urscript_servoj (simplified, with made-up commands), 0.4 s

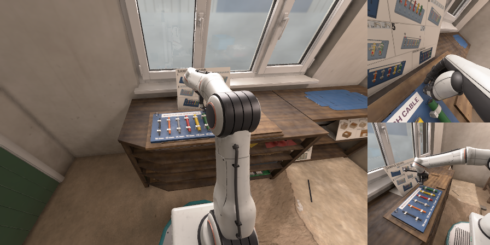R joints -2 24 82 -60 77 63, 716 -90 65, 1 0 -100, 37 -93 0, 2, tips 20 57 177, 30 85 178, 6 77 176, -14 57 94, -30 56 85. Torso joints 284. Base. Head -7 42. Camera 25 146 578, 74 -9 -67, -12 -99 0
servoj([-0.0427, 0.4137, 1.4378, -1.0534, 1.3425, 1.1032])
rq_move(250)
set_thumb([0.020, 0.057, 0.177])
set_index([0.030, 0.085, 0.178])
set_middle([0.006, 0.077, 0.176])
set_ring([-0.014, 0.057, 0.094])
set_little([-0.030, 0.056, 0.085])
set_torso([0.284])
set_base([0.000, 0.000, 0.0000])
set_head([-0.1220, 0.7332])

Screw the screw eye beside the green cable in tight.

servoj([-0.0677, 0.5807, 1.1870, -1.1995, 1.7651, 1.2106])
rq_move(255)
set_thumb([0.022, 0.066, 0.174])
set_middle([0.007, 0.068, 0.172])
set_little([-0.029, 0.055, 0.084])
set_base([0.000, 0.000, 0.0001])
set_head([-0.1219, 0.7320])
